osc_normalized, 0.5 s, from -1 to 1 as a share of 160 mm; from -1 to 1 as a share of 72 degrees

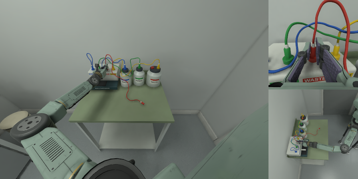R 1002 -190 180, 78 -62 0, -62 -78 2, 12. Base. Head -30 41. Camera 229 -42 555, 65 -38 -66, -50 -87 0

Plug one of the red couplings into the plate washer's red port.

[-0.002, 0.001, 0.004, 0.000, 0.000, 0.001, 0.56, 0.000, 0.000, 0.000, 0.000, 0.000]
